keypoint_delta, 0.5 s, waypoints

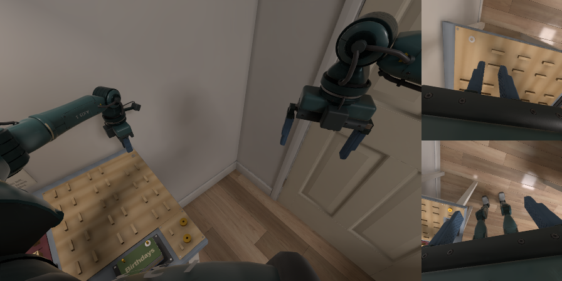R 219 293 299, 0 100 0, 94 0 -35, 110. L -314 519 523, 1 100 -1, 66 -1 -75, 25. Base. Head 20 43. Camera 628, 0 68 73, 100 0 0

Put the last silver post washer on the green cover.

R500500500 L478499551499501503499500503 B500500500 E499500
